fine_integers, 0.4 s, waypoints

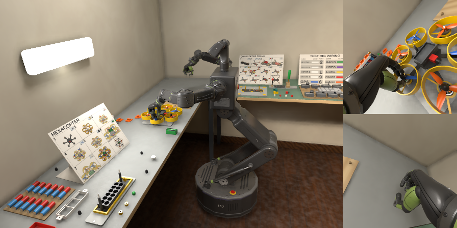R 399 -393 1010, 1 0 -100, 94 -34 1, 11, tips 17 29 106, 18 65 108, 6 44 74, -10 40 66, -21 39 59. L 465 254 884, 5 -1 -100, -94 34 -5, 16, tips 15 -31 125, 24 -62 125, 6 -62 125, -10 -40 66, -22 -39 59. Base. Camera -224 1730 1590, 33 -86 -39, -94 -33 -8
39881,-39271,100959,25697,18014,165,1057,1744,2887,10645,1766,6503,10777,581,4386,7382,-966,3998,6599,-2117,3874,5921,46492,25398,88410,-17818,25421,-614,1571,1473,-3120,12470,2382,-6223,12522,633,-6160,12482,-978,-4027,6614,-2167,-3884,5932,0,0,0

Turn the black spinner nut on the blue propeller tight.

39873,-39243,100972,25704,18020,171,1048,1742,2870,10646,1711,6457,10763,573,4389,7319,-968,3995,6571,-2098,3870,5927,46786,24060,88626,-17821,25421,-614,1551,1452,-3199,12416,2382,-6243,12527,637,-6179,12490,-985,-3996,6574,-2151,-3885,5944,2,-3,0
